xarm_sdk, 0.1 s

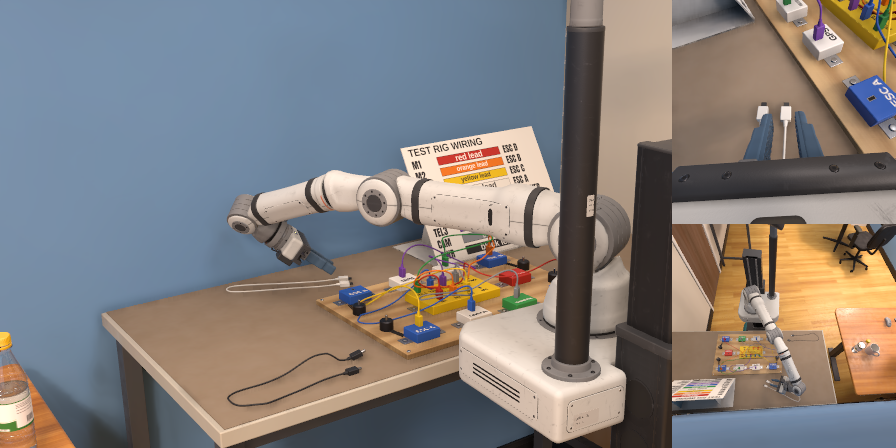R 682 192 873, -23 -75 -61, -96 29 0, 24. Base. Camera -1082 1056 1576, 85 -43 -29, -46 -89 -3
arm.set_servo_cartesian([682.0, 192.0, 873.1, -179.9, -52.1, -107.2])
arm.set_gripper_position(184)
base.move(0.0, 0.0, 0.0)

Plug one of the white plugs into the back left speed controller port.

arm.set_servo_cartesian([680.9, 188.3, 869.6, -179.4, -52.4, -107.6])
base.move(0.1, 0.0, 0.0)
